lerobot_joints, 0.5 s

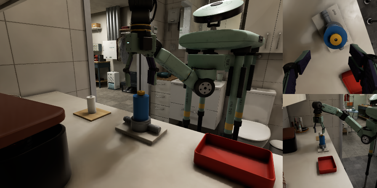R joints 48 123 -75 79 -58 109 150, 723 -1 202, 0 0 -100, -94 33 0, 75. Torso joints 601. Base. Camera 1092 362 297, -69 -67 -26, -70 72 0
{"j1.pos": 47.9, "j2.pos": 123.5, "j3.pos": -74.9, "j4.pos": 78.8, "j5.pos": -58.5, "j6.pos": 108.8, "j7.pos": 150.0, "grip.pos": 62, "t1.pos": 600.8, "forward.pos": 0.0, "left.pos": 0.0, "turn_left.pos": 0.0}

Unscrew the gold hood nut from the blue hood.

{"j1.pos": 51.8, "j2.pos": 124.0, "j3.pos": -74.6, "j4.pos": 82.4, "j5.pos": -56.5, "j6.pos": 106.9, "j7.pos": 160.2, "grip.pos": 62, "t1.pos": 601.1, "forward.pos": 0.0, "left.pos": 0.1, "turn_left.pos": 0.0}
